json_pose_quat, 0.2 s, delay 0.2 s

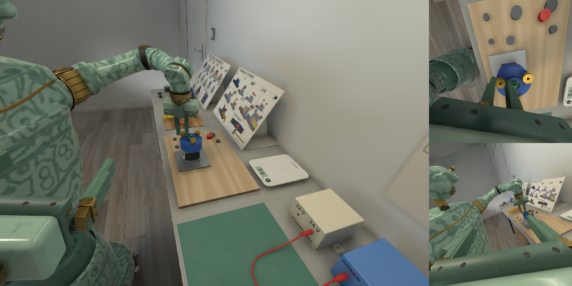R 394 -153 1156, -20 98 -8, 97 19 -13, 110. L 445 288 959, 0 0 -100, 100 0 0, 20. Camera 599 -321 1322, -5 83 -55, 100 9 5
{"right": {"position": [0.394, -0.153, 1.156], "rotation": [0.552, -0.500, -0.537, -0.397], "gripper": 0.110}, "left": {"position": [0.445, 0.288, 0.959], "rotation": [0.000, 0.707, 0.707, 0.002], "gripper": 0.020}}

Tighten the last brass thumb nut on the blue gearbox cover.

{"left": {"position": [0.446, 0.288, 0.959], "rotation": [-0.003, 0.944, 0.329, 0.003], "gripper": 0.010}}
